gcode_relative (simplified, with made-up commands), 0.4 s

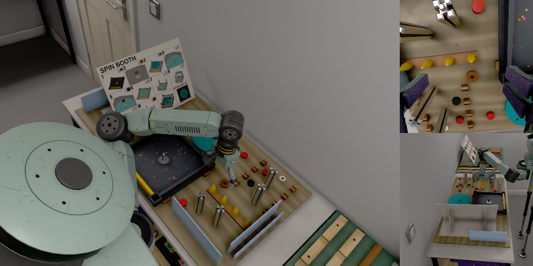R 610 50 151, 0 0 -100, 11 99 0, 111. Base. Camera 108 -318 1023, 48 47 -74, 77 -63 9

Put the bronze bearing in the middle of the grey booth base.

G91 G1 X47.6 Y8.2 Z-48.1 A0.1 B-0.1 C-12.3 S59.1
